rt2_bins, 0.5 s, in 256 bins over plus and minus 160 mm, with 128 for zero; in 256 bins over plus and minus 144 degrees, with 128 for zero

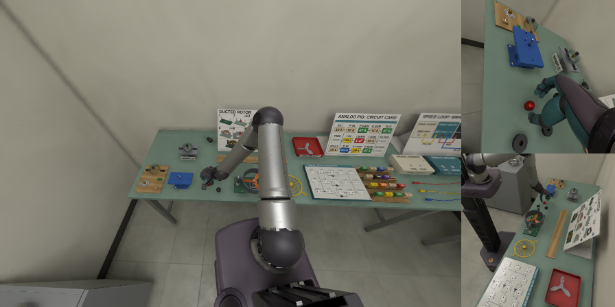R 483 199 43, 0 -1 -100, 76 65 -1, 42, tips 15 18 124, 24 75 125, 6 75 125, -10 40 66, -21 39 60. Base. Head -10 52. Camera 17 141 896, 61 -11 -79, -17 -99 0

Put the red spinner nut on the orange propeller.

0 126 128 116 128 128 128 167 128 131 128 128 125 128 128 124 128 128 128 128 128 128 128 128 128 128 128 128
